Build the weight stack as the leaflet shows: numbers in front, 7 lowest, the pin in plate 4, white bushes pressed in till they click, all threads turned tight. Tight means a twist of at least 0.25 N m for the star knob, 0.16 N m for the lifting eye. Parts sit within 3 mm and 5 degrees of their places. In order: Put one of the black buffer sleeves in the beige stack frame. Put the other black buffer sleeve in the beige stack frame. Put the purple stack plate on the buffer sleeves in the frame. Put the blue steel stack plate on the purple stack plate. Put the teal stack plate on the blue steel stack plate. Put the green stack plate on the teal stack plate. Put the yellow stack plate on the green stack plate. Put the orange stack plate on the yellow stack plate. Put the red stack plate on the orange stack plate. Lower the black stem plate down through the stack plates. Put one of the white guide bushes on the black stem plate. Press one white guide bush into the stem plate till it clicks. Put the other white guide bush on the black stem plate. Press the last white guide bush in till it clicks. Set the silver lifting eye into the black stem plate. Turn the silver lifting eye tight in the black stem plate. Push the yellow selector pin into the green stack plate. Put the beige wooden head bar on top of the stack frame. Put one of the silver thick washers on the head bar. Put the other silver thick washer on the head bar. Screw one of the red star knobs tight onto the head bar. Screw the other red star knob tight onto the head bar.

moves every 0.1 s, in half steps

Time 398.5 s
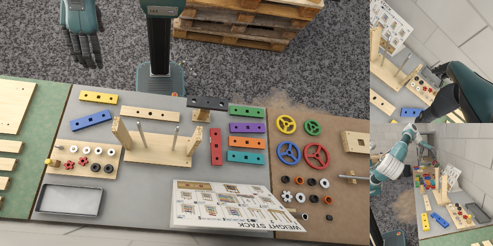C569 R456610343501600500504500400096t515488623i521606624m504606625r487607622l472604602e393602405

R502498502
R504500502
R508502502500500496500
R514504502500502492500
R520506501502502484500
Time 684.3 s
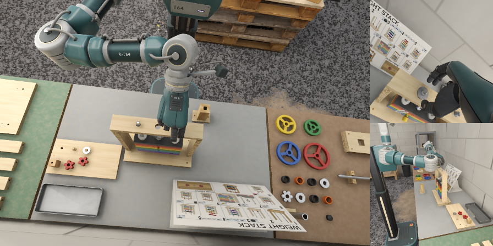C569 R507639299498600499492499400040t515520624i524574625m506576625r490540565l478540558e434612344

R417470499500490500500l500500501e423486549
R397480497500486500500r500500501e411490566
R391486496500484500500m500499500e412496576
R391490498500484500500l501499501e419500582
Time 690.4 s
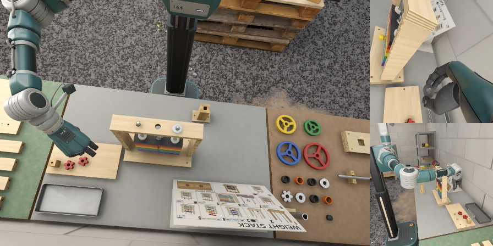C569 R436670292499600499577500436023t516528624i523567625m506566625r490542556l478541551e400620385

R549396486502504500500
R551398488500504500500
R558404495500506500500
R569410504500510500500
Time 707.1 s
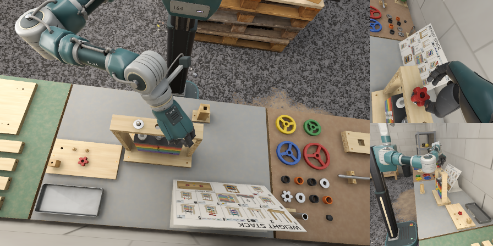C569 R509640294499600498567499425038t509523623i524576626m507576625r490540566l479539559e424610351

R535502528t506490501
R542502513t507494501
R542502497t507499500
R536502482t506504500
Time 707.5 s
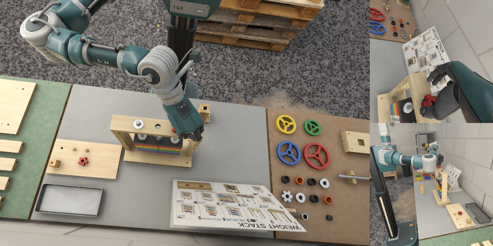C569 R515641298499600499567500426053t513508625i524576626m507576625r490540566l479539559e428610348

R523500471t504507500
R506500465t501510500
R490500467t499511500
R475500473t496510500e489498507
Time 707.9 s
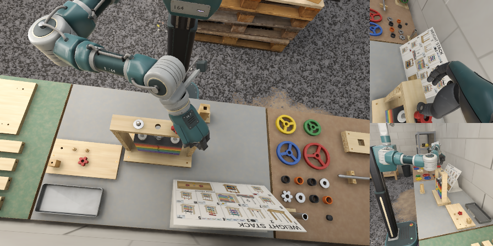C569 R519641291499600499567500426047t522514625i524576626m507576625r490540566l479539559e432610346

R466500484t494507499e477498515
R460502500t492502499e472500519
R464502518t491497500e470504521
R474500533t493494501e470500521
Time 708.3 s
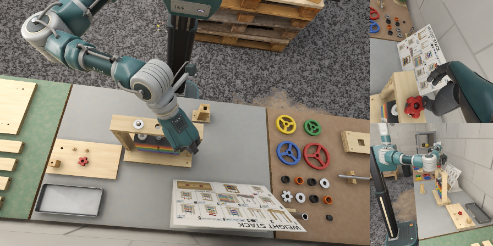C569 R512641289499600499567499425034t517527623i524576626m507576625r490540566l479539559e427610349

R489502542t495490501
R505502546t499486502
R523502542t504486502
R536502530t506489502
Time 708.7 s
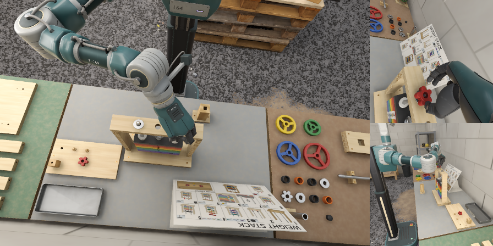C569 R510641296499600498567499425041t507520623i524576626m507576625r490540566l479539559e424610351

R542504513t508493501
R542504495t509498501
R534502482t508503500
R521500471t506506500
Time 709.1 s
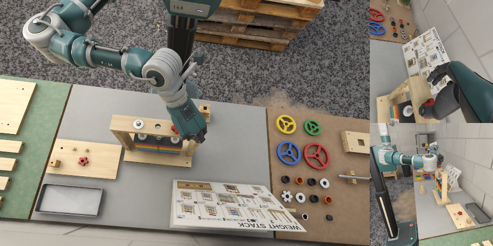C569 R518641296499600499567500426054t517507625i524576626m507576625r490540566l479539559e430610347

R504500465t502509500
R490500465t499510499
R475500475t496510499
R464500486t493508499
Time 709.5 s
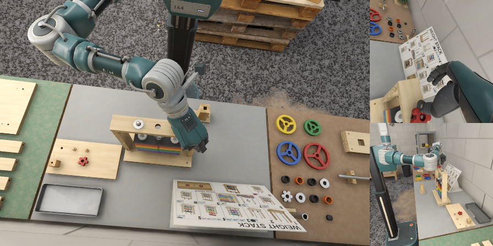C569 R518641290499600499567500426045t523516624i524576626m507576625r490540566l479539559e431610346

R460500502t491503500
R462500518t489497501
R474500533t492493501
R489502542t495489501
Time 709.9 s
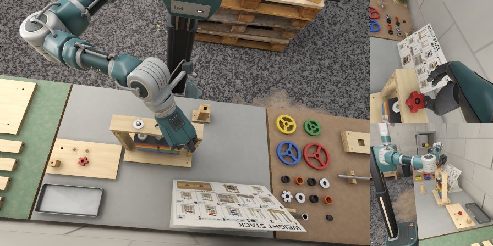C569 R511641290500600499567499425032t514529623i524576626m507576625r490540566l479539559e425611350

R507502545t499485502
R525502539t503487502e498494500
R537504528t506490501e511498491
R544502511t508493501e520498484
